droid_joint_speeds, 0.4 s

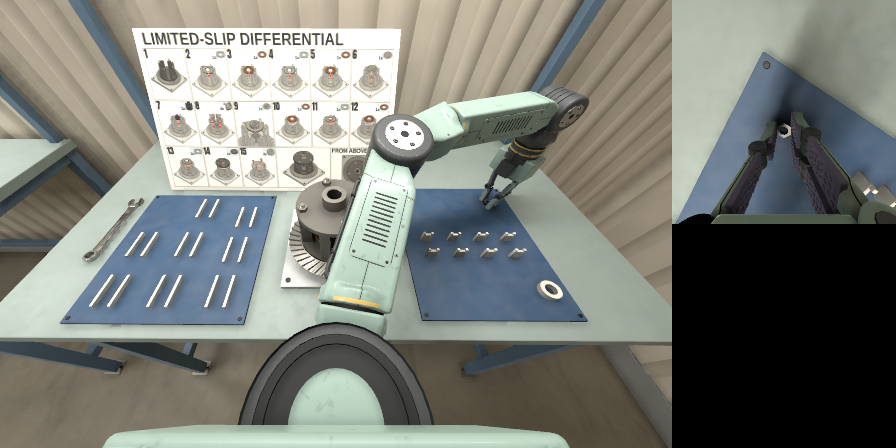R joints 11 106 97 64 73 91 -15, 695 -434 19, 0 0 -100, -85 -52 0, 16. Torso joints 589. Base. Head 0 50. Camera 233 0 458, 64 0 -77, 0 -100 0

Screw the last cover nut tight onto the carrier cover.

[0.01, 0.05, -0.03, -0.04, -0.03, 0.06, 0.02, 0.92, 0.000, 0.000, 0.000, 0.000, 0.00, 0.00]
